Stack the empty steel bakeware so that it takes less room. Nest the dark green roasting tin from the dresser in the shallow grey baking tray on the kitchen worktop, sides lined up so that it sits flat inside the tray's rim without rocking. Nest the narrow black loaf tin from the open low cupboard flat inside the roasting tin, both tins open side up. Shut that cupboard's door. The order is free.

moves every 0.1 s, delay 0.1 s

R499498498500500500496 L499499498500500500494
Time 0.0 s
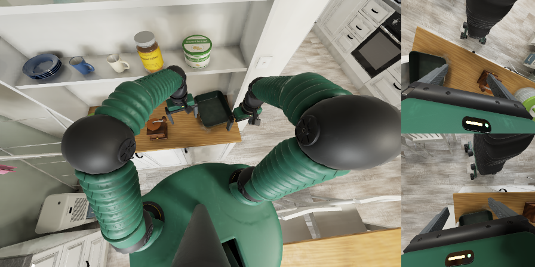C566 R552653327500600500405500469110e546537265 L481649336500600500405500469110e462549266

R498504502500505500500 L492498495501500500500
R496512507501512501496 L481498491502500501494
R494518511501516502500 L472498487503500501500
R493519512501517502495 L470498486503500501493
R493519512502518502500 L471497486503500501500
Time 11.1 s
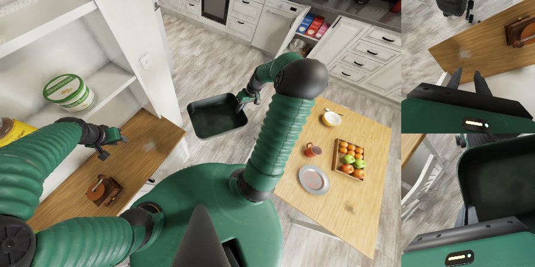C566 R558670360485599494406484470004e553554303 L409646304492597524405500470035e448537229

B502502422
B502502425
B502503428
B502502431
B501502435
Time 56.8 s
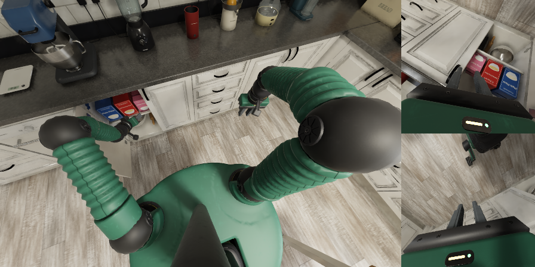C566 R557645340499599514400500499026e548536264 L398690366498563577410532471035e417575283

R501520498e500521501 L501518499e500521500
R501520499e500521501 L501519499e499521500
R500519499e500521501 L500520499e499522500
R500518499e500521501 L500519500e500522500
R500519499e500521501 L500519500e500522501
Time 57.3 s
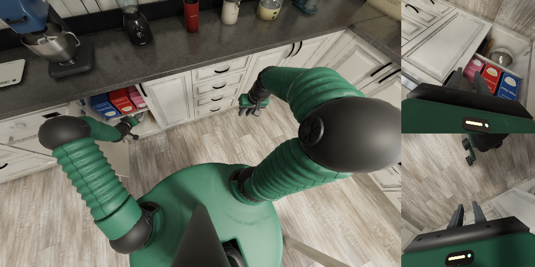C566 R557645340499599514400500499026e548536264 L398690365498563577410532471035e417575283

R500520499e500521502 L500519499e500522501
R500520499e500521502 L500519499e500521500
R501520499e500521501 L501519499e500521500
R501520499e500521501 L500520499e500522500
R500519499e500521501 L500519499e500522500
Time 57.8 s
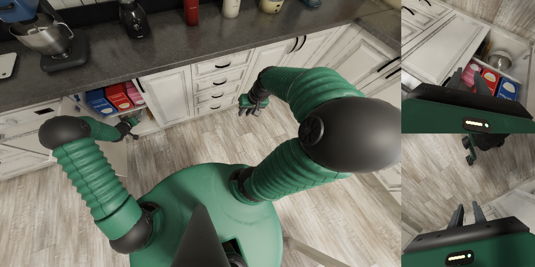C566 R557645340499599514400500499026e548536264 L398690366498563577410532471035e417575283

R500518499e500521501 L500518499e500520500
R500516499e500520500 L501516499e500519499
R500513499e500520498 L501513499e501517498
R500509500e500516499 L500509500e501513498
R500506500e500510501 L500506500e500509500
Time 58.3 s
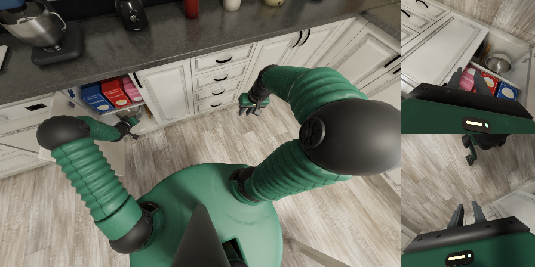C566 R557644340499599514400500499026e548536263 L398688365498563577410532471035e418574282

R500504499e500504502 L500503500
L500501499
hold
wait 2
R501500499 L500500499
R501503499e500504501 L500503499e500505500
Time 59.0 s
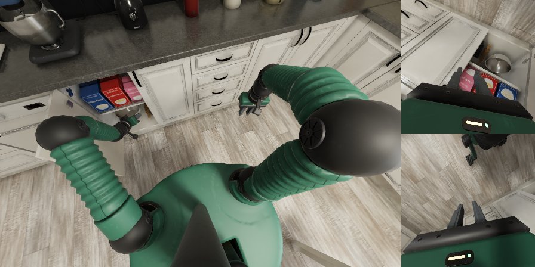C566 R557643340499599514400500499026e548537263 L398688366498563577410532471035e418575282

R500507499e500509501 L500506500e500509500
R500510499e500512501 L501510500e500512500
R500513500e500515501 L501513499e500515500
R500516499e500518501 L500516499e500518500
R500519499e500520501 L500519499e500521500
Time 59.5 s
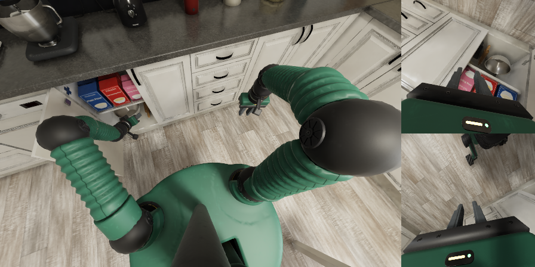C566 R557644340499599514400500499026e548537263 L398688366498563577410532471035e418575282

R501522499e500521502 L500521500e499523501
R501525499e500522504 L500525499e499526502
R500524500e500522504 L500525499e499526502
R500522500e500522502 L501522499e500524501
R500520499e500522501 L501519500e500522500
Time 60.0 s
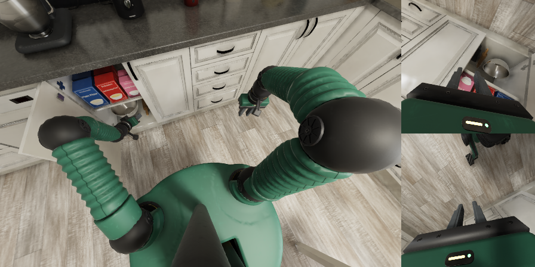C566 R557645340499599514400500499026e548539264 L398689366498563577410532471035e417577283

R500521499e500521501 L500520500e500522501
R500519499e500521501 L500519499e500521500
R501519499e500521501 L500519499e500521500
R501519499e500521501 L500519499e500521500
R500519499e500521501 L500519500e500521500
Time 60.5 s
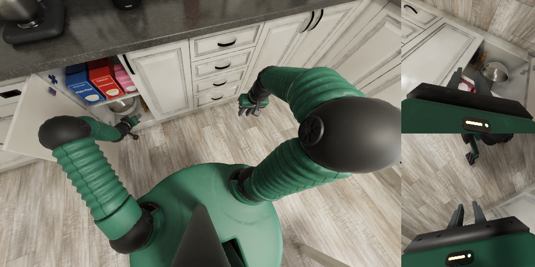C566 R557645340499599514400500499026e548538264 L398690366498563577410532471035e417577283

R500520500e500521501 L500520500e500522500
R500520500e500521501 L500519499e500521500
R500519499e500521501 L500518499e500521500
R500520499e500521501 L501519500e500522500
R500520499e500521501 L501520500e500522500
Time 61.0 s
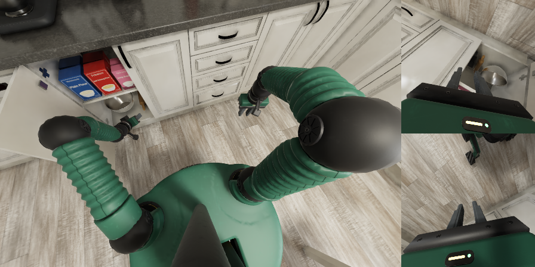C566 R557645340499599514400500499026e548537264 L398689366498563577410532471035e417576283

R500519499e500521501 L500520499e500521500
R500518499e500521500 L500518499e500521500
R501520499e500521501 L500520499e500522500
R501521500e500521502 L500520500e500522501
R500520500e500521502 L500519500e500521500
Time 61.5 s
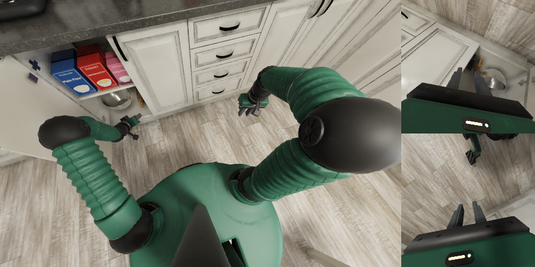C566 R557645340499599514400500499026e548538264 L398689366498563577410532471035e417577283

R500518499e500521500 L500518500e500521500
R500520499e500521501 L500520499e500522500
R500520499e500521501 L500520499e500522500
R500519500e500521500 L500519499e500521500
R500519500e500521501 L500518500e500521500
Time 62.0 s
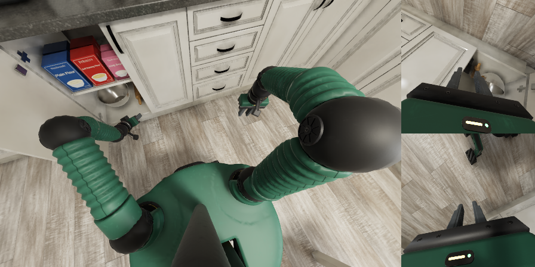C566 R557645340499599514400500499026e548537264 L398690366498563577410532471035e417576283

R500520499e500521501 L501520500e500522501
R500519499e500521500 L501519500e500521500
R501519499e500521500 L500519499e500521500
R501519500e500521501 L500519499e500521500
R500521500e500521502 L500521500e499522501
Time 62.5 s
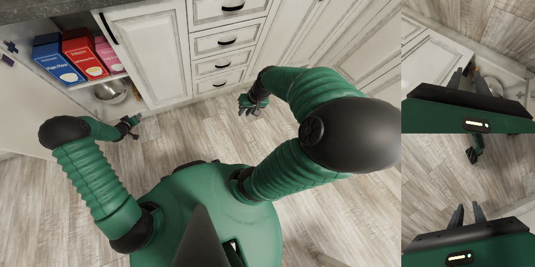C566 R557645340499599514400500499026e548537264 L398689366498563577410532471035e417576283

R500520499e500521501 L500519500e500521500
R500519499e500521500 L500519499e500521500
R500518499e500521500 L500518499e500521500
R500519500e500521501 L500519500e500521500
R500519500e500521501 L500519500e500521500
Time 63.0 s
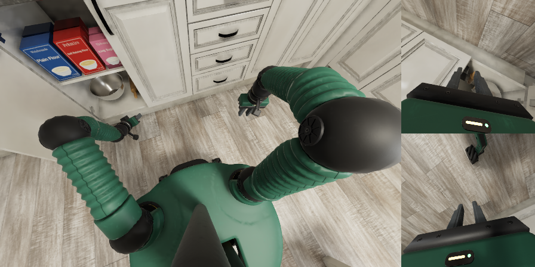C566 R557645340499599514400500499026e548537264 L398689366498563577410532471035e417576283

R500520500e500521501 L500520500e500522500
R500519499e500521500 L500519500e500521500
R500517499e500521499 L500516500e500519499
R501514499e500521498 L500513499e501516497
R501510500e500516499 L500510499e501513498
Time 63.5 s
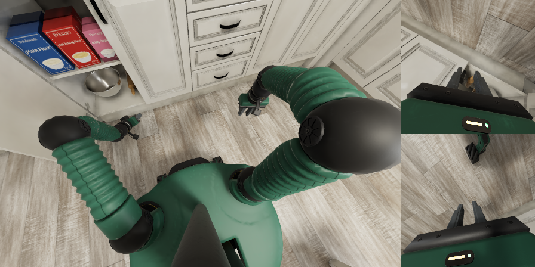C566 R557645340499599514400500499026e548537264 L398689366498563577410532471035e417576283

R500507500e500509500 L500507500e500509500
R500504499e500504502 L500503500
hold
hold
R500499500
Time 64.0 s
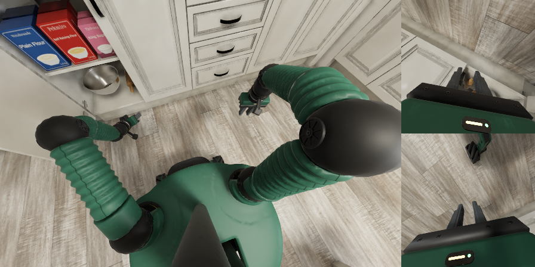C566 R557643340499599514400500499026e548537263 L398688366498563577410532471035e418575282

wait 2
B502500500
B509500500
B520500501
B531501502
B541501503
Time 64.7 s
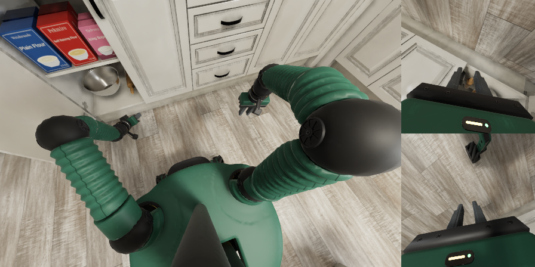C566 R557643341499599514400500499026e547537265 L398688366498563578410532471035e417575284

B550501503
B557501503
B562502503
B564502503
B563502504
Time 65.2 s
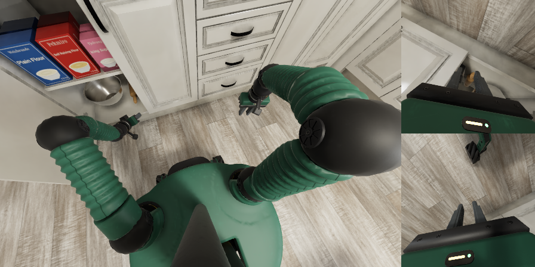C566 R557644340499599514400500499026e547537264 L398688366498563577410532471035e417575282

B561502504
B557502503
B550502503
B542501502
B532500502
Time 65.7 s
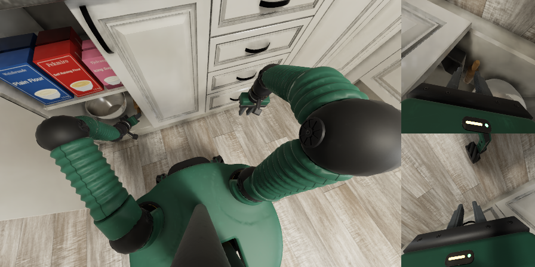C566 R557644340499599514400500499026e548537263 L398688365498563577410532471035e418575282

B520500501
B508501500
hold
hold
hold
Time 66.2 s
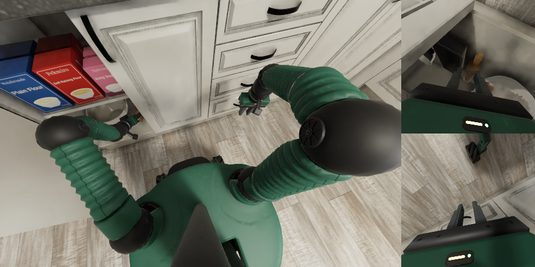C566 R557644340499599514400500499026e548537263 L398688366498563577410532471035e417575282

L501501516
L502504532
L503506538
L503505538500499500500
L503505538
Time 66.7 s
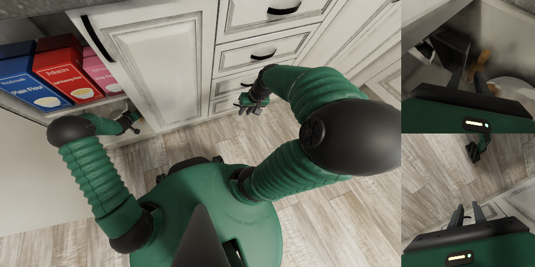C566 R557644340499599514400500499026e548537263 L399690376498563577410533471035e418580286

L502506537
L503509533
L502513527
L502516522
L502519519501500500497
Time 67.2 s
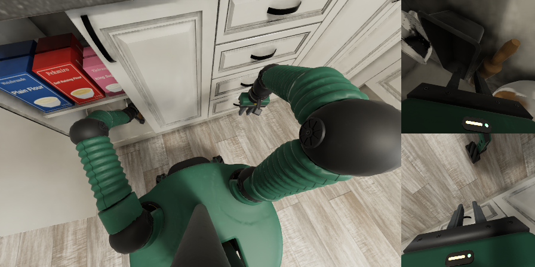C566 R557644340499599514400500499026e548537263 L400694393498564577410533471035e417594291

L503520518
L502519516
L501511509
L500503503
hold
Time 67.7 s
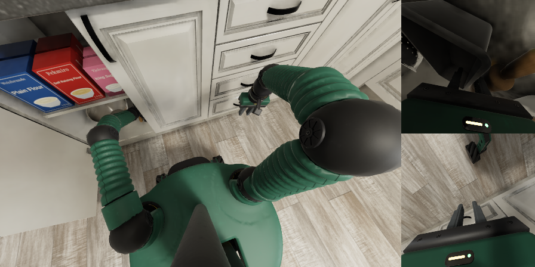C566 R557644340499599514400500499026e548537263 L402705403498563577410533471032e416609293

hold
hold
hold
L499498500
hold
L500498500
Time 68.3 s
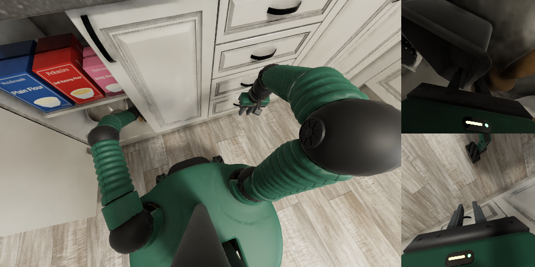C566 R557644340499599514400500499026e548537263 L401705403498563578410533471032e416610294

hold
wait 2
L500498500500499500468
hold
L500498500500500500500
hold
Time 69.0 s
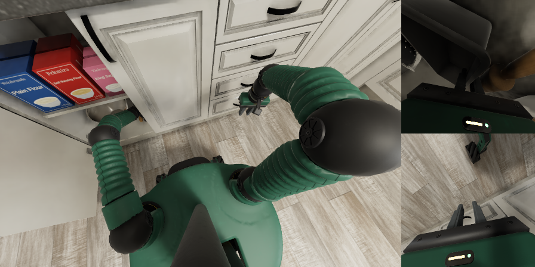C566 R557644340499599514400500499026e547537263 L401705404497563577410533470011e416610294

hold
L501498499
hold
hold
hold
hold
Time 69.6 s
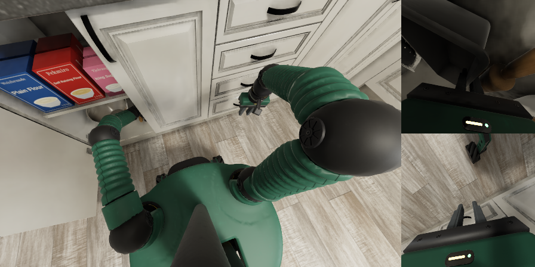C566 R557644340499599514400500499026e548537263 L401705404497563577410532470010e416610294

L501488496
L501479492500501499500
L499470489
L498468486
L495468485501501500500
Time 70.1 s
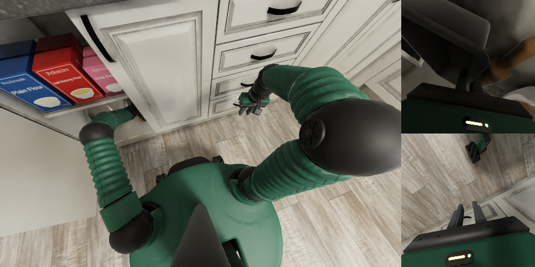C566 R557644340499599514400500499026e548537263 L401698400498564577410532471010e416602292

L493472486501502500500
L490483489500504499500
L487490493500506499500e465509479
L484493495502507499500e473512484
L483494495502508499500e490507494
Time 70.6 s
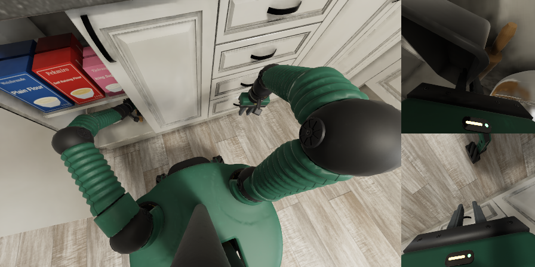C566 R557644340499599514400500499026e548537263 L396689394504564577408532478010e407594284

L480495491501510499500
L478497486500512500500
L484498477500508500500
L493498469500503500500
L499496463
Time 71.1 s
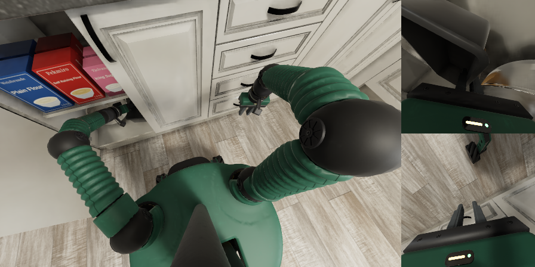C566 R557643340499599514400500499026e548537263 L387689386517564575406532494010e403596282

L502496463
L502497477e487492482
L502497492e494499493
Le499501499
hold
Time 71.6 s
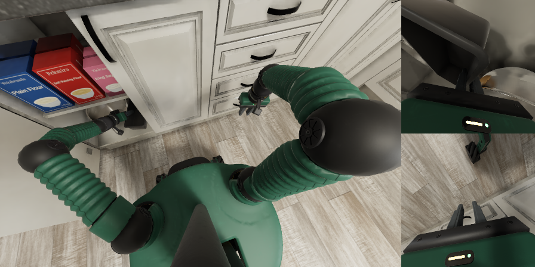C566 R557644340499599514400500499026e548537263 L388689374517564575405532494010e396589272

hold
L501497499501500499500 B495502500
B485504500
B474507500
B464509499
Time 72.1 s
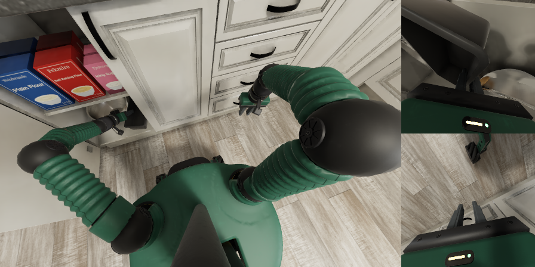C566 R557644340499599514400500499026e548537264 L388689374517563575406532494010e395589273

B455511499
L500496499 B447513499
B442514499
B439515500
B437516500
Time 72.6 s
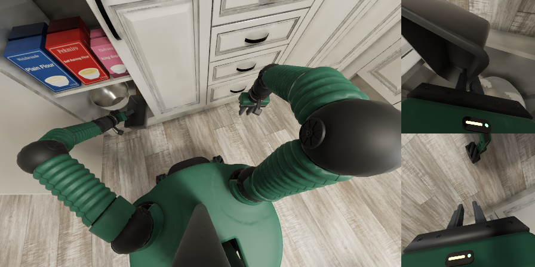C566 R557643340499599514400500499026e547537267 L387688374517563575406532494010e395589275

B437516499
B440515499
B445514499
B451512499
B458510500
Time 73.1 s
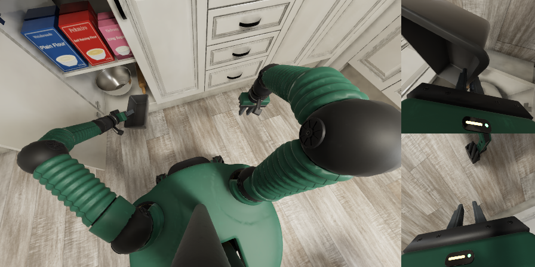C566 R557643340500599514400500499026e548537266 L388688374517563576406532494010e395589274

B467508500
B478506500
B489503500
hold
hold
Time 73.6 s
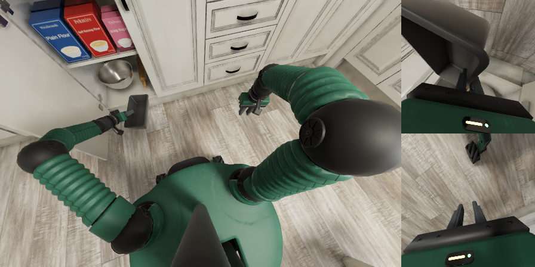C566 R557643340500599514400500499026e548537264 L388689374517563576406533494010e396589272

hold
hold
hold
R501497499 L500495499
R501494499e500495501 L500492499e500495500
R500490500e500491502 L501488500e500491501
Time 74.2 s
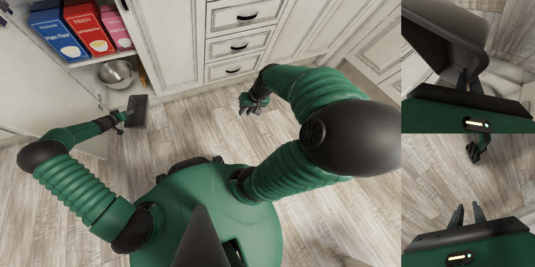C566 R557643340500599514400500499026e548537263 L387688374517563576406532494010e396589271

R500487500e500487502 L501486500e500488501
R500485500e500485502 L501483499e500486500
R501481499e500482501 L500479499e500482500
R501478499e500480501 L501476499e500479500
R501475499e500479500 L501473500e501477500
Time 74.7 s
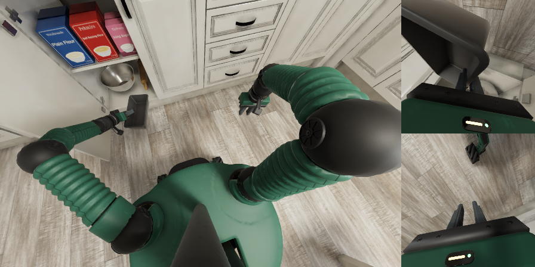C566 R557643340500599514400500499026e548538263 L387688374517563576406532494010e396590271

R500472500e500479499 L500471500e502475500
R500474500e500479499 L500473499e501476500
R500476500e500479501 L501475499e500478500
R501478499e500479502 L501476499e500479500
R501479499e500479502 L501476500e500479500
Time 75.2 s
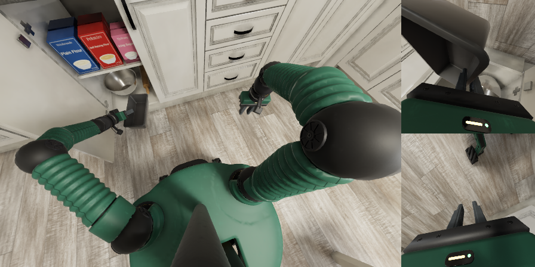C566 R557642340500599514400500499026e548538262 L388687374517563575406532494010e396589271

R501479499e500479502 L501476500e500480500
R500478500e500479501 L500476499e500479500
R500477500e500479501 L500475499e500479500
R501478500e500479501 L501477499e500480500
R501477499e500479501 L501476499e500479500
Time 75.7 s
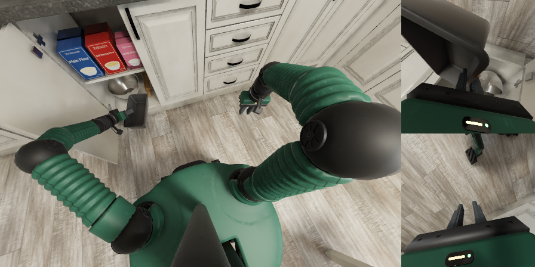C566 R557642340500599514400500499026e548538262 L388687374517563575406532494010e396589271

R501478499e500479501 L501477499e500479500
R501479499e500479502 L500476500e500480501
R500478499e500479501 L500476500e500479501
R500477500e500479501 L501476499e500479500
R501478500e500479502 L501476499e500479500
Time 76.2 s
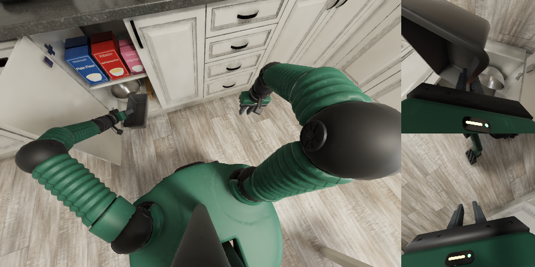C566 R557642340499599514400500499026e548538262 L387687374517563575406532494010e396589271

R501477499e500479501 L501475499e500478500
R501477499e500479501 L501476499e500479500
R500478499e500479501 L501476499e500480500
R500479499e500479502 L500477499e500480500
R501477499e500479501 L500476499e500479500
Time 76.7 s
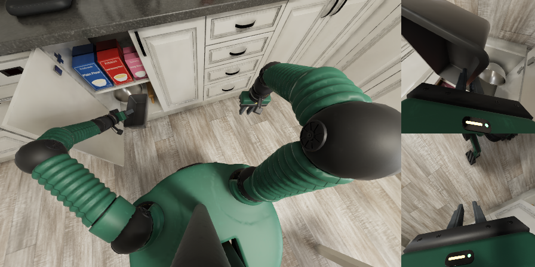C566 R557642340499599514400500499026e548538262 L388687374517563575406532494010e396589271

R501477500e500479502 L501476499e500479500
R501477500e500479501 L501475499e501478500
R501478499e500479501 L501476499e500479501
R501478499e500479501 L501476499e500479500
R500479499e500479502 L501477499e500480500
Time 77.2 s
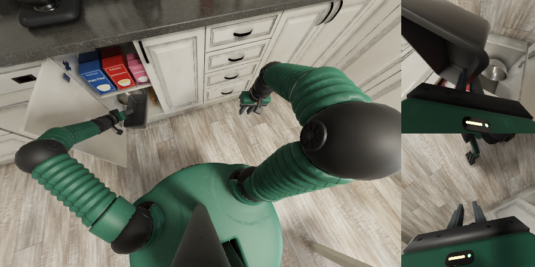C566 R557642340499599514400500499026e548538262 L388687374517563575406532494010e396589271

R500478499e500479502 L501476499e500480501
R501478499e500479502 L501476500e500479501
R501476499e500479501 L501475499e500478500
R501477499e500479501 L501476499e500479500
R501477500e500479501 L500475499e500479500
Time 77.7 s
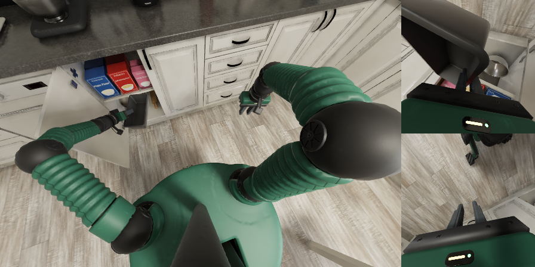C566 R557642340499599514400500499026e548538262 L388687374517563575406532494010e396589271

R501478499e500479502 L500476499e500479501
R501478499e500479501 L501475499e500479500
R501479499e500479502 L501477499e500480500
R501478499e500479502 L501477499e500480501
R501478499e500479502 L501476499e500479501
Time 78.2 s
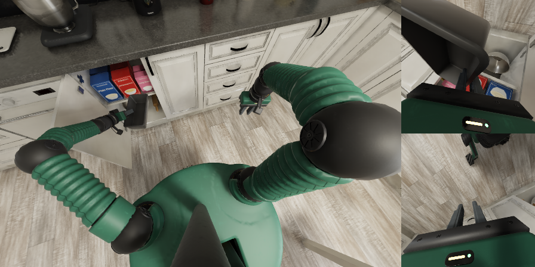C566 R557642340499599514400500499026e548537262 L387687374517563575406532494010e396588271

R501479499e500479502 L501477499e500480500
R500482499e500479503 L501480499e499483500
R501485499e501481504 L501483499e498486501
R501488499e500486503 L501487499e499489501
R501491499e500492502 L501490499e500494501
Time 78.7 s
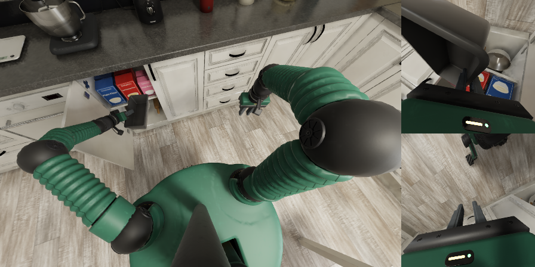C566 R557644340499599514400500499026e548538263 L388689374517563575406532494010e396590271

L501493499
hold
hold
hold
R501497499
R501495499 L501494498
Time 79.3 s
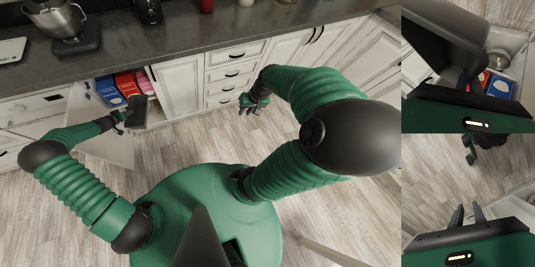C566 R557644340499599514400500499026e548537263 L387689374517563575406532494010e396589271

R501492499e500494501 L501490499e500493500
R501489499e500489503 L501486499e500489501
R501485499e500485503 L501483499e500486501
R500482499e500482502 L501481498e500483500
R500478499e500479501 L501476499e500479500
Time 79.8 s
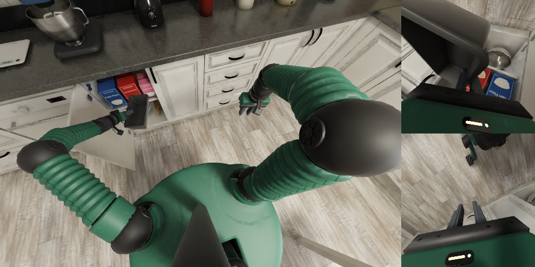C566 R557643340499599514400500499026e548538263 L387688374517563576406532494010e396590271

R501474499e500478500 L501473499e501476500
R501471499e500478498 L501469499e502474500
R501473499e500479499 L502471499e502475500
R501477499e500479501 L501475499e501478501
R501478499e500479502 L501477499e500480501
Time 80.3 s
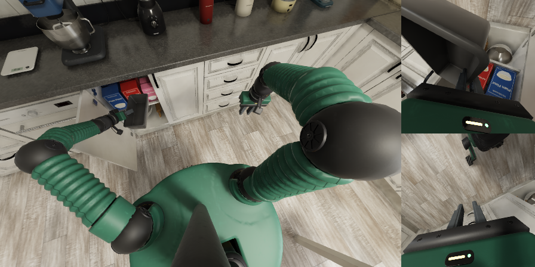C566 R557642340499599514400500499026e548538262 L388687374517563575406532494010e396589271

R501478499e500479502 L501476499e500479500
R501477499e500479502 L501475499e500479500
R501477499e501479501 L501475498e500478500
R501478499e501479502 L501476499e500479501
R501478499e500479502 L501476499e500479501
